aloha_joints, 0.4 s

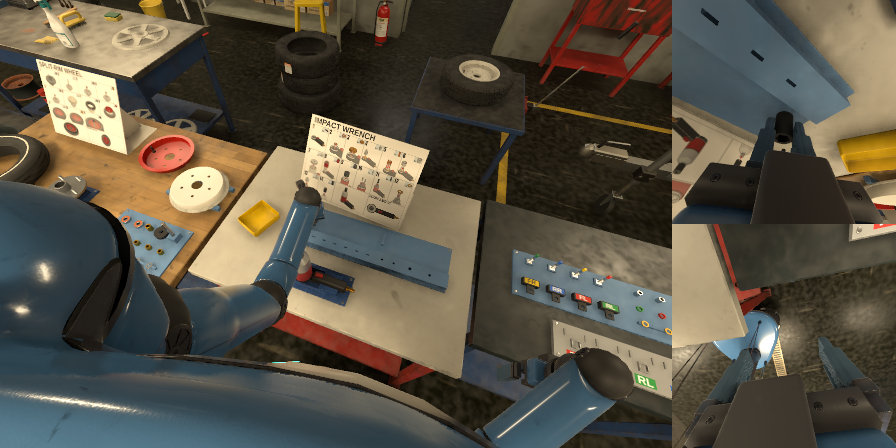R joints 36 -12 124 0 -112 -36, 291 -366 976, 0 0 -100, 0 -100 0, 94. L joints 7 17 73 -8 -71 -156, 599 312 889, 30 17 -94, -49 87 0, 26. Torso joints 809. Base. Camera 90 35 1723, 52 18 -83, 34 -94 1
[0.114, 0.295, 1.269, -0.147, -1.240, -2.720, 0.28, 0.631, -0.215, 2.169, 0.003, -1.959, -0.630, 1.00, 0.809, 0.000, 0.000, 0.000]

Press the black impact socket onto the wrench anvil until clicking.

[0.092, 0.155, 1.707, -0.146, -1.537, -2.742, 0.00, 0.633, -0.216, 2.170, 0.003, -1.959, -0.631, 1.00, 0.809, 0.000, 0.000, 0.000]
